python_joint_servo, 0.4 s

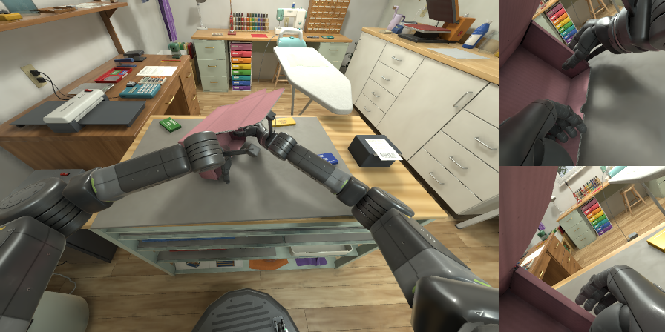R joints 62 31 -56 84 23 -29 116, 709 -67 70, 42 85 -32, 89 -45 -4, 36, tips 15 21 124, 21 72 125, 4 72 125, -13 74 122, -28 75 110. L joints 83 21 -76 107 41 -88 76, 523 -9 40, 2 -9 -100, -100 8 -3, 59, tips 15 -9 125, 22 -83 125, 3 -85 124, -13 -85 121, -27 -87 109. Torso joints 186. Base. Head -9 39. Camera 155 -15 467, 66 -12 -74, -16 -99 2
right.servo_j([1.086, 0.534, -0.983, 1.462, 0.399, -0.499, 2.026])
right.gripper.move(0.036)
right.move_thumb(0.015, 0.021, 0.124)
right.move_index(0.021, 0.072, 0.125)
right.move_middle(0.004, 0.072, 0.125)
right.move_ring(-0.013, 0.074, 0.122)
right.move_little(-0.028, 0.075, 0.110)
left.servo_j([1.441, 0.371, -1.326, 1.864, 0.712, -1.535, 1.334])
left.gripper.move(0.059)
left.move_thumb(0.015, -0.009, 0.125)
left.move_index(0.022, -0.083, 0.125)
left.move_middle(0.003, -0.085, 0.124)
left.move_ring(-0.013, -0.085, 0.121)
left.move_little(-0.027, -0.087, 0.109)
torso.move(0.186)
base.move(0.000, 0.000, 0.000)
head.move(-0.159, 0.677)

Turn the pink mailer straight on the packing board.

right.servo_j([1.088, 0.529, -0.984, 1.455, 0.399, -0.498, 2.025])
right.gripper.move(0.032)
right.move_thumb(0.015, 0.025, 0.124)
right.move_index(0.021, 0.069, 0.125)
right.move_middle(0.004, 0.069, 0.125)
right.move_ring(-0.013, 0.070, 0.122)
right.move_little(-0.028, 0.072, 0.110)
left.servo_j([1.428, 0.383, -1.324, 1.858, 0.729, -1.522, 1.329])
left.move_thumb(0.015, -0.010, 0.124)
left.move_index(0.021, -0.084, 0.125)
left.move_middle(0.004, -0.084, 0.126)
left.move_ring(-0.012, -0.084, 0.121)
